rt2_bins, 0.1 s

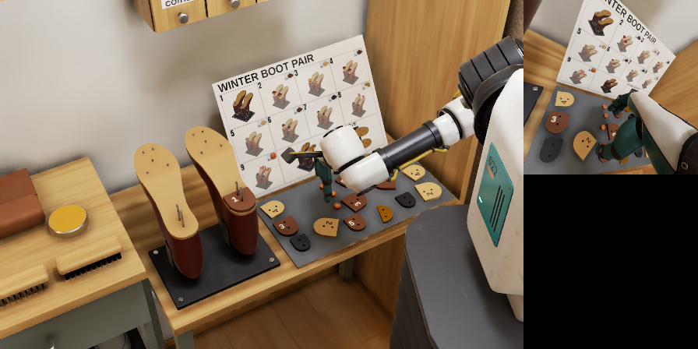R 213 -494 875, 0 0 -100, 2 -100 0, 67, tips 15 6 125, 23 88 125, 6 88 126, -10 41 65, -22 39 60. Base. Camera 368 581 1912, -1 -73 -68, -100 6 -4

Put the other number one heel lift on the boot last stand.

0 112 118 118 128 128 117 76 128 128 128 128 128 128 128 128 128 128 128 128 128 128 128 128 128 128
